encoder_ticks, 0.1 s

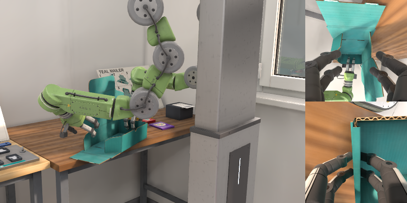R joints -9 -26 64 53 37 -104 -65, 463 -120 839, 8 9 -99, -27 96 6, 5, tips 19 -12 146, 18 9 146, -18 10 146, -18 -11 146. L joints 42 -26 39 85 110 -147 -129, 377 219 921, 26 -73 -63, 94 33 1, 67, tips 18 46 147, 18 -37 147, -18 -37 147, -18 37 147. Torso joints 792. Base. Camera -719 1044 1324, 66 -73 -21, -74 -67 2
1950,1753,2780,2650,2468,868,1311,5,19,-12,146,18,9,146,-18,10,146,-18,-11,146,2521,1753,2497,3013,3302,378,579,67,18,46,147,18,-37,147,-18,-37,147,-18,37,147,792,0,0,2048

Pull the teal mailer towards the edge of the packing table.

1940,1695,2801,2687,2460,880,1366,0,19,1,141,18,-7,138,-18,-9,138,-18,6,137,2503,1828,2499,2914,3345,335,587,56,18,37,147,18,-34,147,-18,-34,147,-18,34,147,792,0,0,2048
